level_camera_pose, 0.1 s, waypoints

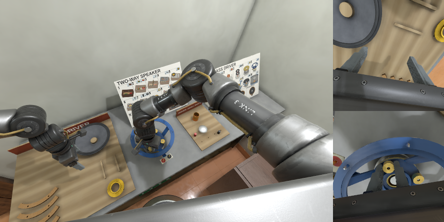R -85 691 290, 0 100 -1, -95 1 32, 24. L -402 631 216, 0 100 0, 55 0 -83, 88. Base. Camera 763, 0 79 61, 100 0 0
R479673323500600499405501532024 L400658304500600500555500417088 B500500500

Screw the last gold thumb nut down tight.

R479673323500600499469501595000 L400658304500600499555499416088
